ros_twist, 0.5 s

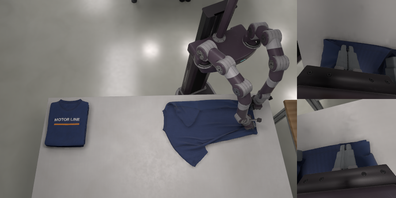R 530 27 28, 26 60 -75, 91 -40 -1, 3. L 411 91 33, 1 0 -100, 92 -40 1, 6. Base. Camera 772 -895 1732, -40 17 -90, 41 91 -1

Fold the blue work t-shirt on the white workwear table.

right_twist: {linear: {x: 0.006, y: 0.006, z: -0.004}, angular: {x: 0.00, y: 0.00, z: 0.02}}
right_gripper: {position: 0.003}
left_twist: {linear: {x: 0.001, y: 0.007, z: -0.007}, angular: {x: -0.01, y: 0.02, z: 0.00}}
left_gripper: {position: 0.000}
cmd_vel: {linear: {x: 0.000, y: 0.000}, angular: {z: 0.000}}
